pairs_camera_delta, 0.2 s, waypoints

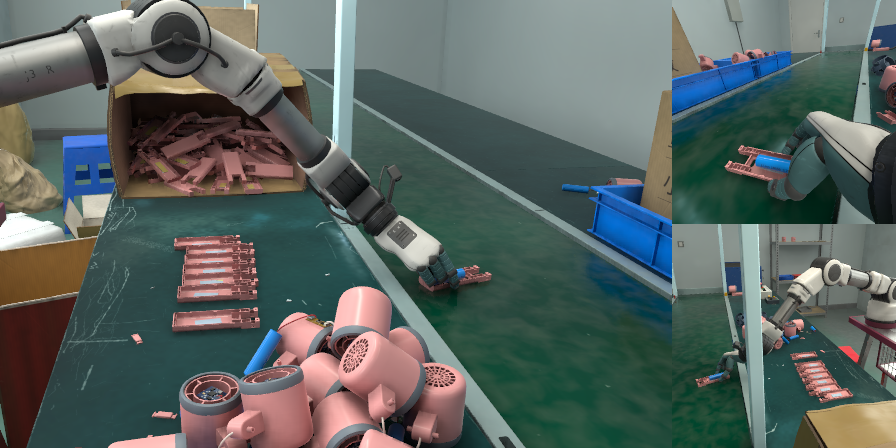R 187 92 1107, 52 66 54, 47 30 -83, 26, tips 16 17 124, 15 72 125, 6 44 66, -10 42 59. Camera 457, 3 -94 -33

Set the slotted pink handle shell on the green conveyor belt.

position x=+0 y=+0 z=+0 rotation rx=+0.1 ry=+0.0 rz=+0.1 grip=-14 thumb thumb_x=+0 thumb_y=+5 thumb_z=+0 index index_x=+1 index_y=-5 index_z=+0 middle middle_x=+0 middle_y=+0 middle_z=+0 ring ring_x=+0 ring_y=+0 ring_z=+0
